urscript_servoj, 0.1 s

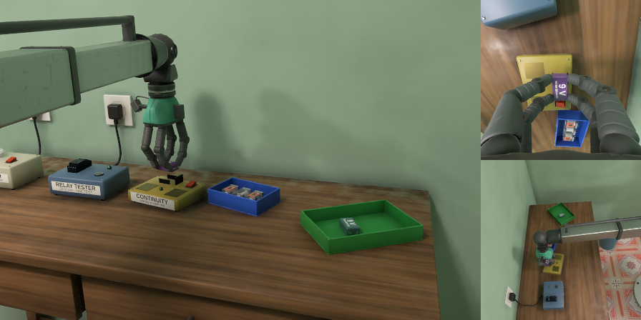R joints -70 238 251 0 -90 16, 377 913 78, 0 0 -100, 58 82 0, 20, tips 19 -19 146, 18 17 146, -18 17 146, -18 -19 146. Torso joints 794. Camera 450 -146 411, 8 95 -30, 100 -10 -2
servoj([-1.2272, 0.238, 0.251, -0.0012, -1.5680, 0.2721])
rq_move(214)
set_thumb([0.019, -0.019, 0.146])
set_index([0.018, 0.017, 0.146])
set_middle([-0.018, 0.017, 0.146])
set_ring([-0.018, -0.019, 0.146])
set_torso([0.794])

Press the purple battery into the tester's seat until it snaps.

rq_move(244)
set_thumb([0.019, -0.004, 0.140])
set_index([0.018, -0.005, 0.136])
set_middle([-0.018, -0.003, 0.137])
set_ring([-0.018, 0.001, 0.138])
set_torso([0.787])
